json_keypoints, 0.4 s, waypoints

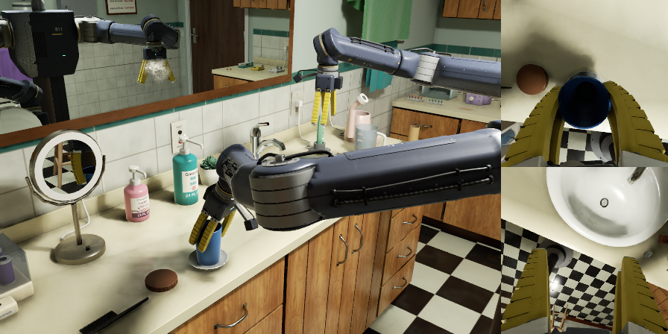R 653 -295 269, 0 0 -100, 16 -99 0, 110. L 741 235 71, 40 0 -91, 0 -100 0, 60. Camera 135 1041 668, 47 -80 -37, -86 -51 1
{"right": {"points": [653.1, -294.9, 389.4, 642.6, -230.7, 269.4, 663.7, -359.1, 269.4]}, "left": {"points": [692.2, 235.0, 180.7, 740.8, 195.2, 71.0, 740.8, 274.8, 70.9]}}

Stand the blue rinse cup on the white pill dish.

{"right": {"points": [652.9, -295.1, 389.4, 642.5, -230.8, 269.4, 663.6, -359.2, 269.4]}, "left": {"points": [691.4, 234.5, 179.3, 739.9, 183.6, 69.6, 740.0, 285.2, 69.6]}}
